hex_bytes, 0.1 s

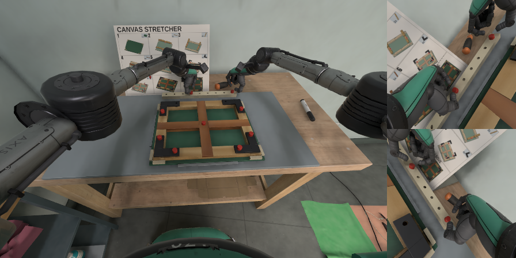R 192 415 601, -1 100 1, -48 -1 88, 13, tips 17 27 106, 17 67 108, 6 43 74, -10 41 65, -21 39 59. L -11 416 591, 0 100 1, -37 0 -93, 13, tips 17 -27 107, 17 -67 107, 7 -43 74, -10 -40 66, -22 -39 60. Base. Head -3 46. Camera 465, 0 76 64, 100 0 0

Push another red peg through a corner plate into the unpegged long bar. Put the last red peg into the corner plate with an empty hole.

804804829800800800DC580080080080080080080080080080080080080080080080880282980580D800DCC800800800800800800800800800800800800800800800800800800800800
